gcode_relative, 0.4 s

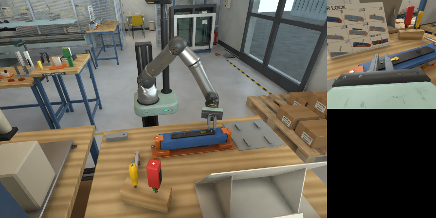R 525 310 116, 93 -30 -22, -31 -95 1, 16. Base. Camera 1235 -1 716, -83 8 -54, 12 99 -4

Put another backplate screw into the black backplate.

G91 G1 X1.3 Y-66.0 Z31.3 A6.5 B14.7 C-5.5 S15.9
